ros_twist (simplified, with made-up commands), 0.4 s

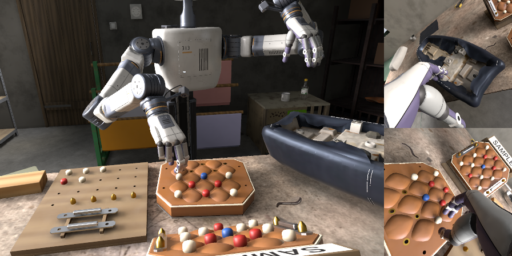R 637 -281 83, 0 0 -100, 99 17 0, 28, tips 15 25 124, 23 68 125, 6 69 126, -9 40 64, -22 40 57. L 541 189 310, 0 0 -100, -100 0 0, 96, tips 15 12 123, 21 -106 124, 4 -106 125, -13 -107 122, -28 -104 102. Base. Camera 1253 -477 436, -86 35 -36, 38 92 -2

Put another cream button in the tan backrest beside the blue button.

right_twist: {linear: {x: -0.141, y: -0.155, z: 0.034}, angular: {x: 0.00, y: 0.00, z: 0.00}}
right_gripper: {position: 0.027}
right_thumb: {thumb_x: 0.000, thumb_y: 0.000, thumb_z: 0.000}
right_index: {index_x: 0.000, index_y: 0.000, index_z: 0.000}
right_middle: {middle_x: 0.000, middle_y: 0.000, middle_z: 0.000}
right_ring: {ring_x: 0.000, ring_y: 0.000, ring_z: 0.004}
right_little: {little_x: 0.002, little_y: -0.003, little_z: 0.005}
left_twist: {linear: {x: 0.000, y: 0.000, z: 0.000}, angular: {x: 0.00, y: 0.00, z: 0.00}}
left_gripper: {position: 0.096}
left_thumb: {thumb_x: 0.000, thumb_y: 0.000, thumb_z: 0.000}
left_index: {index_x: 0.000, index_y: 0.000, index_z: 0.000}
left_middle: {middle_x: 0.000, middle_y: 0.000, middle_z: 0.000}
left_ring: {ring_x: 0.000, ring_y: 0.000, ring_z: 0.000}
left_little: {little_x: 0.000, little_y: 0.000, little_z: 0.000}
cmd_vel: {linear: {x: 0.000, y: 0.000}, angular: {z: 0.000}}
